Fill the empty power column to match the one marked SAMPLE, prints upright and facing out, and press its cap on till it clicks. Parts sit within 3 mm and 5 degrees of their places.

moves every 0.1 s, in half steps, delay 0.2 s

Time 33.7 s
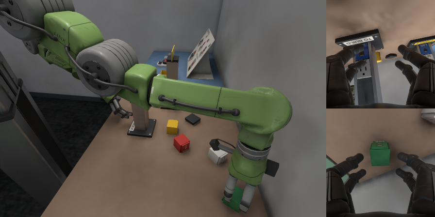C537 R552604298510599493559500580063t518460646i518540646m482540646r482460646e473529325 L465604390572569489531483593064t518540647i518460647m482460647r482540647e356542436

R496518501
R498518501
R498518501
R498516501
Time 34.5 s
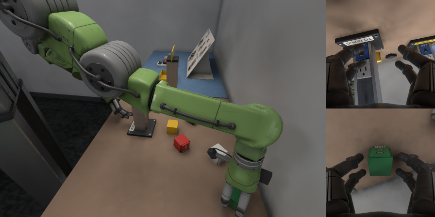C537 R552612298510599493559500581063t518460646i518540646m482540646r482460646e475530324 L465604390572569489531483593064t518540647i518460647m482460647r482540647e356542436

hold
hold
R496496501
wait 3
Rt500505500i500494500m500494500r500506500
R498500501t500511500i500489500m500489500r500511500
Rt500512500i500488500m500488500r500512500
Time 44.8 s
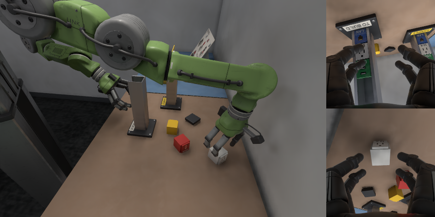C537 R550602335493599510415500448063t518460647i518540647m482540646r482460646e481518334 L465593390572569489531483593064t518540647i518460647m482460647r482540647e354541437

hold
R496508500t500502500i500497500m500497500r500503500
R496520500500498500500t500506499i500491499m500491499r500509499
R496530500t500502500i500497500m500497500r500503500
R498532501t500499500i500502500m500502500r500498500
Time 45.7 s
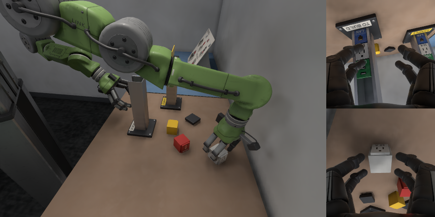C537 R550610335493599510415499447059t518462646i518537646m482537646r482463646e482520334 L465593390572569489531483593064t518540647i518460647m482460647r482540647e354541437

R496498500
hold
Rt500503500i500497500m500497500r500503500
R498500501t500508500i500492500m500492500r500508500
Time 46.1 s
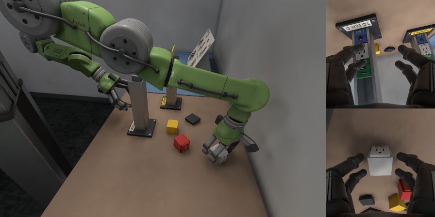C537 R550611335493599510415500447060t518462646i518538646m482538646r482462646e482521334 L465593390572569489531483593064t518540647i518460647m482460647r482540647e354541437

Rt500512500i500488500m500488500r500512500
R498500501t500503500i500494500m500495500r500505500
R500500500t500514497i500479495m500479495r500521495
R498502501t500526490i500463485m500464485r500536485
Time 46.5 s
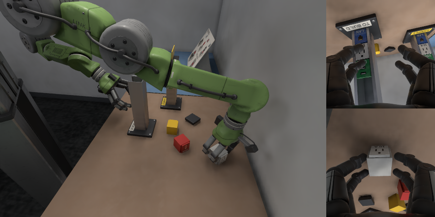C537 R550612335493599510415500447046t518470646i518532647m482532646r482469646e482521334 L465593390572569489531483593064t518540647i518460647m482460647r482540647e354541437

Rt500533485i500454476m500455476r500546476
Rt500530487i500457479m500458479r500542479
Rt500528489i500460482m500461482r500539482
Rt500526490i500462483m500463484r500537484
Rt500525490i500463484m500464484r500536484
R498498501t500524491i500465485m500465486r500535486 L497496499
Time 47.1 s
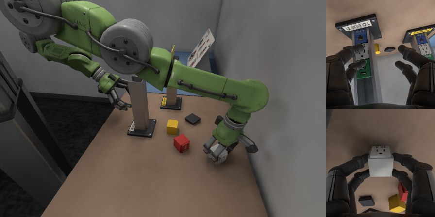C537 R550612335494599510415500447038t518473646i518528646m482527646r482473646e483521334 L465593390572569489531483593064t518540647i518460647m482460647r482540647e354541437

R498484501m500466486r500534486 L496486500
R496462501500504500500t500523491 L496470500
R490430508498518501500 L498444501
R480406520496536500500 L498426501
R467394542494564500500 L500422500
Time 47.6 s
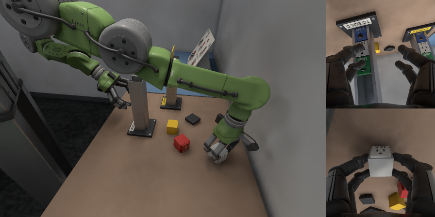C537 R550609335494599510414500448038t518473646i518528646m482527646r482473646e481520334 L465590390572569489531483593064t518540647i518460647m482460647r482540647e354540437

R458396565492588503500 L502430499
R453402579494600502500 L504450500
R449408587494602500500 L511470500
R444416591496602501500e449490523 L523486498e508506493
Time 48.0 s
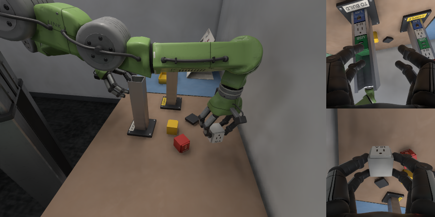C537 R544588343498600508401499490038t518473646i518528646m482527646r482473646e468520338 L465574390572569489532483593064t518540647i518460647m482460647r482540647e355540437

R440420592500604500500 L530494495e525512480
R435422590501604497500 L530498493
R427424586501602497500 L523498494
R416428580503602497500 L512498498
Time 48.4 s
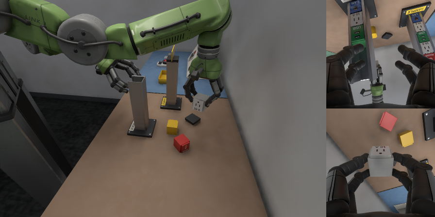C537 R533569362504600504421501562038t518473646i518528646m482527646r482473646e456519342 L470570389572569489531483593064t518540647i518460647m482460647r482540647e358541433

R407434571504600494500
R392440555505584496500
R382448537506562498500
R378464509502534499500
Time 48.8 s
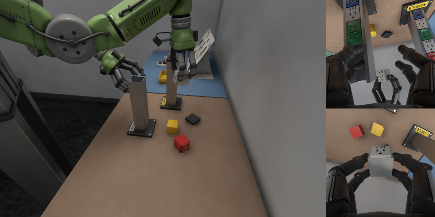C537 R516554379511599500485502599038t518473646i518528646m482527646r482473646e446519344 L473571389572569489531483593064t518540647i518460647m482460647r482540647e361543431

R381480484
R398494467
R420502461501500504500
R445508467
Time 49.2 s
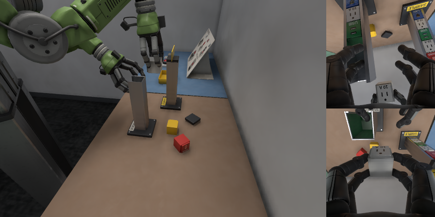C537 R491546382514599498514500599038t518473646i518528646m482527646r482473646e431517336 L473570389572569489531483593064t518540647i518460647m482460647r482540647e361543431

R468508478
R485506488
hold
Re499492498
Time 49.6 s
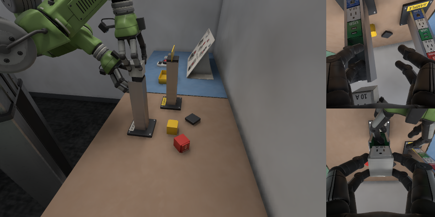C537 R478547375513599499514499599038t518473646i518528646m482527646r482473646e422517326 L473570388572569489531483593064t518540647i518460647m482460647r482540647e361543431

R498500501498500501500
hold
hold
hold
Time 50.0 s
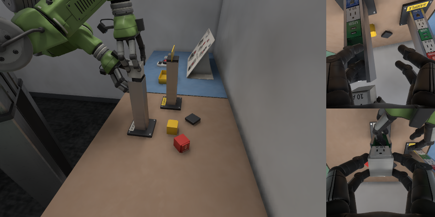C537 R477547375512599498514500599038t518473646i518528646m482527646r482473646e421516325 L473570389572569489531483593064t518540647i518460647m482460647r482540647e361542431

R498504501
R498508501
R498510501
R499510503
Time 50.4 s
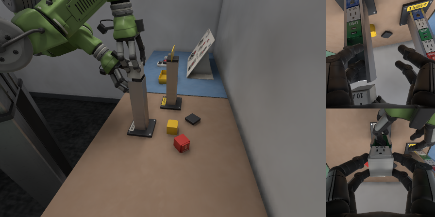C537 R477548375512599498514500599038t518473646i518528646m482527646r482473646e421517325 L473570389572569489531483593064t518540647i518460647m482460647r482540647e361542431

R498510501
R498510501
R498510501
R500510500
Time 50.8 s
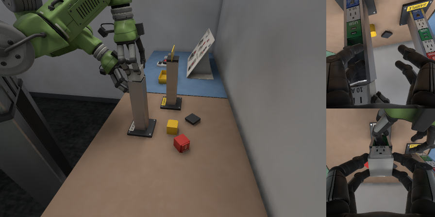C537 R477550375512599498514500599038t518473646i518528646m482527646r482473646e421519325 L473570389572569489531483593064t518540647i518460647m482460647r482540647e361542431

R499510498
R499510498
R498510501
R498510501
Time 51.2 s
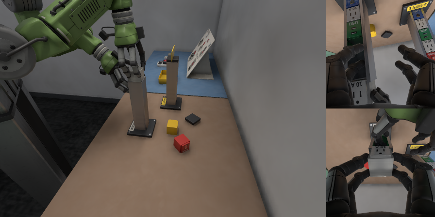C537 R477552375512599498514500599038t518473646i518528646m482527646r482473646e421520325 L473570389572569489531483593064t518540647i518460647m482460647r482540647e361542431

hold
hold
hold
Rt500513496i500480494m500480494r500520494
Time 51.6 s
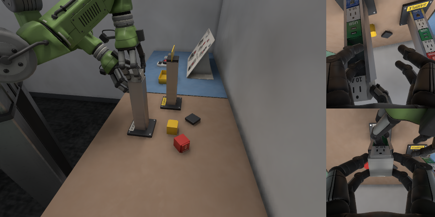C537 R477554375512599498514500599038t518473646i518528646m482527646r482473646e421522325 L473570389572569489531483593064t518540647i518460647m482460647r482540647e361542431

R500500500t500501500i500498500m500498500r500502500 L499502498
R500502500t500499500i500501500m500501500r500499500
Rt500499500i500501500m500501500r500499500 L500502500
R499502498t500499500i500501500m500501500r500499500 L498502501
R497500499t500498500i500502500m500502500r500498500 L498504501
R498486501t500492500i500508500m500508500r500492500 L500514500
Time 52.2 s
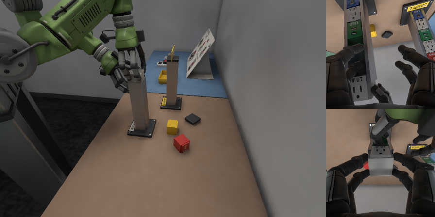C537 R477554375512599498514500599043t518471646i518530646m482530646r482470646e421522325 L473571388572569489531483593064t518540647i518460647m482460647r482540647e361542431

R501474502t500490500i500509500m500510500r500490500 L500526500
R507472508 L497532499
R520478514500496500500m500504500 L496536500
R545492530499480503500 L488532502m500500499
